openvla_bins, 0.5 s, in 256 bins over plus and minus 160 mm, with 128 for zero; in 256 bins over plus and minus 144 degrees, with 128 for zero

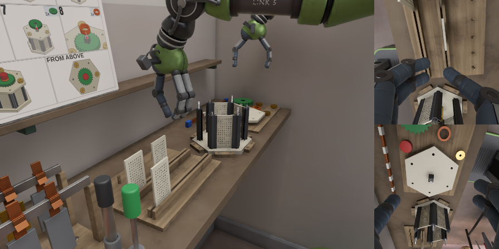R 236 -226 965, -4 98 17, 94 10 -32, 100, tips 0 -59 145, 12 58 147, -12 57 146. L -32 -29 591, 6 96 26, -72 -14 68, 18, tips 0 18 145, 12 -17 146, -12 -17 147. Base. Camera 351, -3 -93 -36

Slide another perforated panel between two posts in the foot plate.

128 128 128 128 128 128 202 128 128 128 128 128 128 128 128 128 114 153 124 127 121 126 35 128 128 128 128 128 128 128 128 128 128 128 128
